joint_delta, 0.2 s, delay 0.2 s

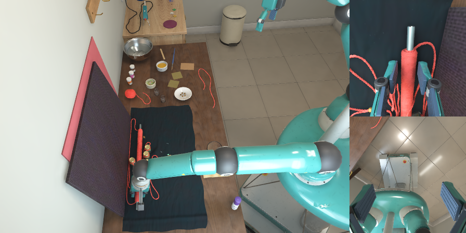R joints -24 32 49 -19 106 20, 505 -131 441, 0 0 -100, 0 -100 0, 96. L joints 43 64 33 -17 56 -83, 541 659 24, 16 16 -97, 69 69 23, 32. Torso joints 516. Camera 156 790 1038, 43 -42 -80, -74 -67 -4

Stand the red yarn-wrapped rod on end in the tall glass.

L500501499500500500478
